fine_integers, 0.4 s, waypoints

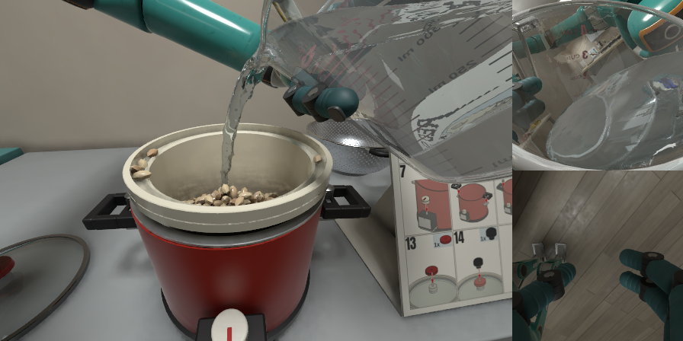R 437 -380 310, -1 -5 -100, 7 -100 4, 40, tips 0 -29 146, 12 28 147, -12 28 146. L 334 102 291, -50 -86 9, -67 32 -67, 102, tips 0 61 146, 12 -58 147, -12 -58 147. Base. Head 46 29. Camera 171 65 273, 61 63 -48, 72 -70 0
43720,-37990,31037,30943,1119,-152,3995,0,-2904,14559,1151,2784,14666,-1151,2818,14642,33368,10229,29114,2478,-16351,14084,10175,0,6092,14563,1152,-5821,14673,-1152,-5765,14652,0,0,0,8002,5047

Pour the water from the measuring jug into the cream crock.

43681,-37979,31053,30942,1118,-148,4015,0,-2877,14573,1151,2761,14692,-1152,2793,14671,33275,10676,29771,1456,-15785,15179,8716,0,2678,14554,1151,-3121,14673,-1152,-2887,14589,16,-18,2,7997,5047
